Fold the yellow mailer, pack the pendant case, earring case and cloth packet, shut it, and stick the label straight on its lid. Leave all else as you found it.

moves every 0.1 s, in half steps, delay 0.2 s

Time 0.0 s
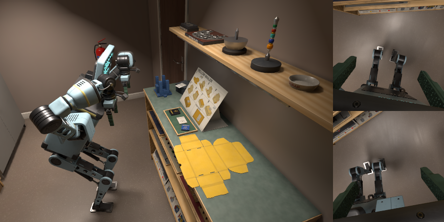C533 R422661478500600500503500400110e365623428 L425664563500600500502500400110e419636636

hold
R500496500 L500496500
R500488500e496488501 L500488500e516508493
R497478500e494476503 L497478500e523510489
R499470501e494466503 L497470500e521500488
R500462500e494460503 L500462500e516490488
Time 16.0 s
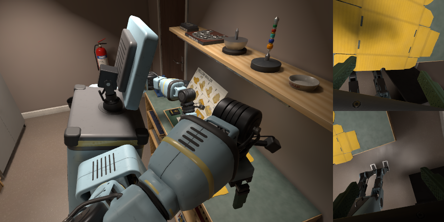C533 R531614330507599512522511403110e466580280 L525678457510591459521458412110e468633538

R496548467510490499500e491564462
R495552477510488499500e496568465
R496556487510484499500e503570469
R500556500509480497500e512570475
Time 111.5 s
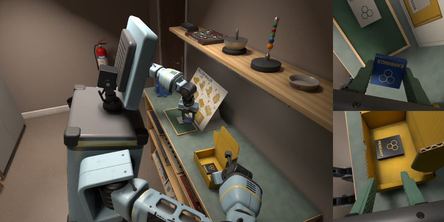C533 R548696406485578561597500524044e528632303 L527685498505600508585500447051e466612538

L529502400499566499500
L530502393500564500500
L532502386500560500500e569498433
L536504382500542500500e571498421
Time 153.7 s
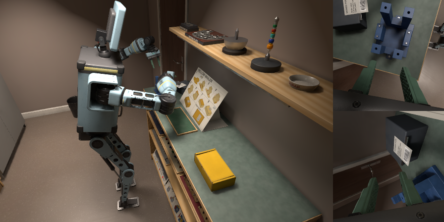C533 R509673620534541584484591462031e493650496 L473659659523595480407516469044e396642695

R508522500506500497500
hold
R500502500
hold
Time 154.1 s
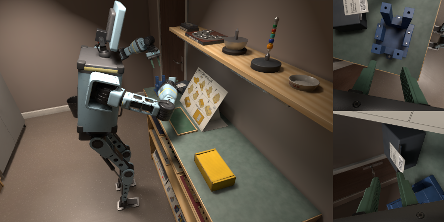C533 R512680620535534587487594468030e490660495 L473658659523595480407516469044e396642695

hold
hold
R503518509509500497500 L500500500500500500490
R507538519516500493500
R510548521520500492500
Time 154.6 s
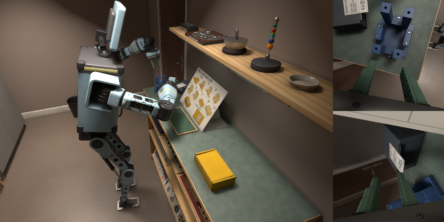C533 R512680620535533588488594469030e489662495 L473659659523595480407516469044e396642695

R511544520520500492500
R508540517516500493500
R508528520511500495500
R509516524507500496500
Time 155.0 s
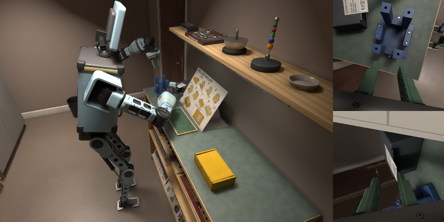C533 R513689624536521591492598481030e481675498 L473659659523595480407516469034e396642695

R511506526504500499500
R511502526
R509500524
R505498514
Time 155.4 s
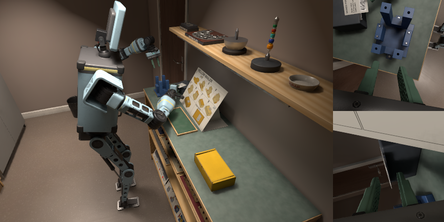C533 R515693629536514592495599487030e476681504 L473659659523595480407516469034e396642695

hold
hold
hold
R500502500
R500502500500500500470
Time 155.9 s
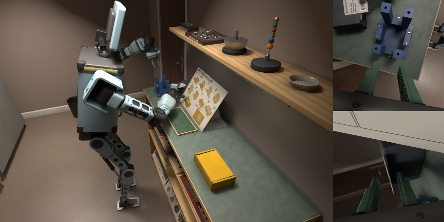C533 R517693632536514592495599487030e476680507 L473659659523595480406516469034e396642695

hold
hold
hold
hold
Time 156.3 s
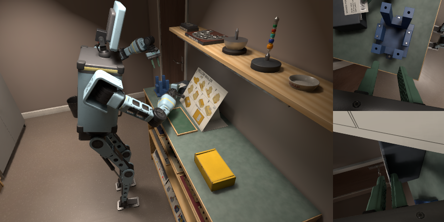C533 R517693632536514592495599487003e476681507 L473659659523595480406516469034e396642695

hold
hold
hold
R495492491
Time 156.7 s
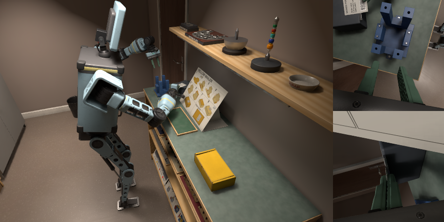C533 R517693632536513592494599488000e476681507 L473659659523595480407516469034e396642695

R489484483497502500500
R488468476494502500500
R488456476491500503500e539454468
R484442474484498507500e556422466
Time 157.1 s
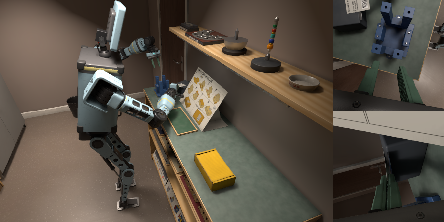C533 R515689629537515592494599486000e478679504 L473659659523595480406516469034e396642695

R481432471479500510500e561400469
R471426470470500512500
R465428470466500514500
R467438474467498512500
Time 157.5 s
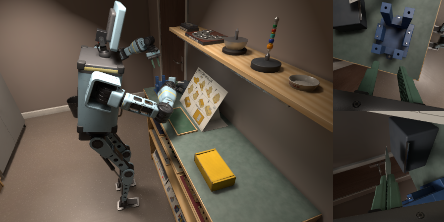C533 R512677624536528589489596474000e487666498 L473659659523595480406516469034e396642695

R473456481474498511500
R486474491484500507500e508448506
R493492498e504476504
hold
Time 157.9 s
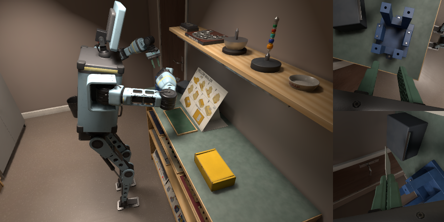C533 R506665619533549581482587455000e495643497 L473659659523595480406516469034e396642695

hold
hold
hold
R503500500
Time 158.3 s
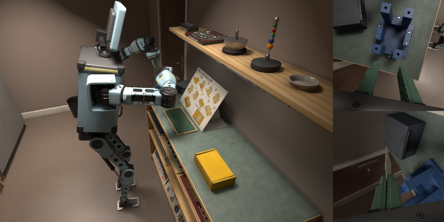C533 R505665619532550580481587453000e495640497 L473659659523595480407516469034e396642695

hold
hold
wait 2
B500498500
B500496500
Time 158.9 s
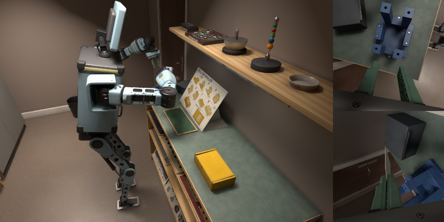C533 R505665619532550580481587454000e495640497 L473659659523595480407516469034e396642695

B500494500
B500492500
B500490500
B500488501
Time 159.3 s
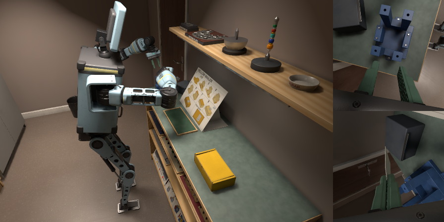C533 R506665616532550580481587453000e496640495 L474659657523595480407516469034e397642693

B500486501
B501485500
B501483500
R500500500 B500481500
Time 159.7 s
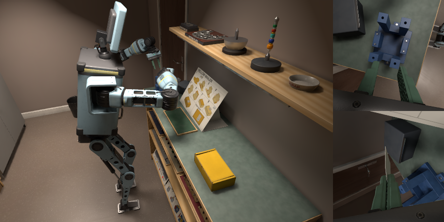C533 R507665612532550580481587453000e497640491 L475659652523595480407516468034e398642689

B500479501
B500478501
B501476501
B501474500
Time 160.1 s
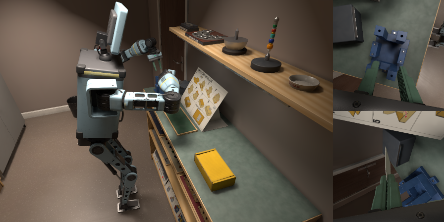C533 R509665603532550580481587453000e499640483 L477659644523595480407516468034e400642681

B501473500
B500471501
B500470501
B500469501
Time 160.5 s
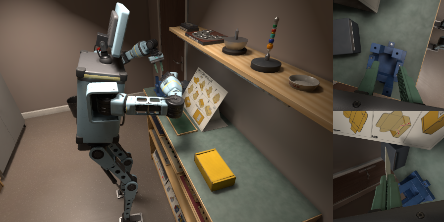C533 R513665591532550580481587453000e504640470 L481659631523595480407516468034e404642667

B501468501
B501466501
R501500499 B501465500
B501464500
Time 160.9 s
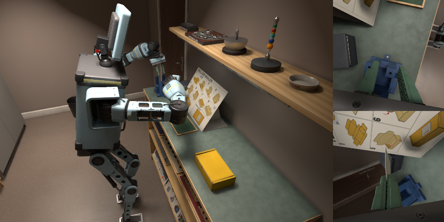C533 R517665579532550580482587453000e507640460 L484659620524595480407516468034e407642657

B501464501
B500463501
B500462501
B501461501
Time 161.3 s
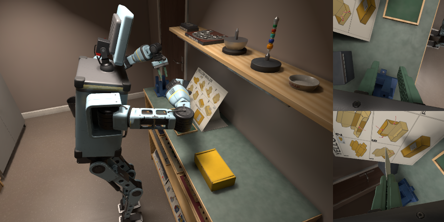C533 R521665564532550581482587453000e512640445 L489659604524595480407516468034e411642642

B501461501
B501461501
B501461501
B501460501
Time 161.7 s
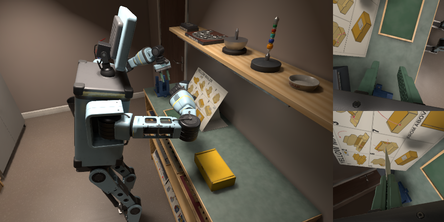C533 R527665546531550581482587453000e518640425 L494659586524595480407516467034e417642621

B500460501
B500460501
B501460501
B501460501
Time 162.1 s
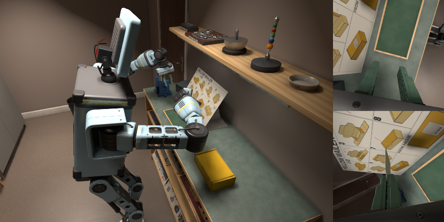C533 R531665529531550581482587453000e523640408 L499659569524595481407516467034e421642604

B501461501
B501461501
B501461501
B501462501
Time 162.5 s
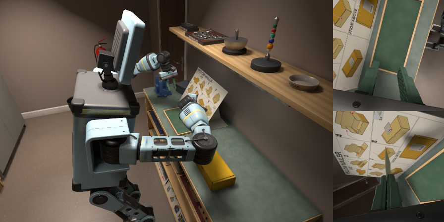C533 R536665515531550581482587453000e527640396 L503659555524595481407516467034e425642592

B500463501
B500464501
B501464501
B501465501
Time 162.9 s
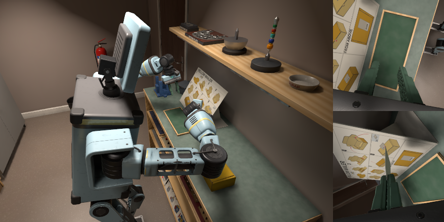C533 R541665499531550581482587453000e532640380 L508659539524595481407516467034e430642576

B501467500
B501468500
B500469501
B500470501
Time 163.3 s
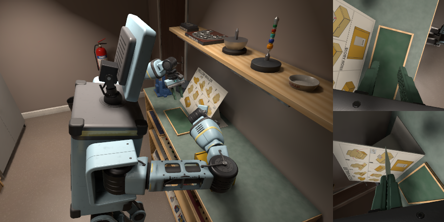C533 R546665483531550581482587453000e538640362 L513659523524595481407516466034e435642558

B501471501
B501473501
B500474501
B500476500
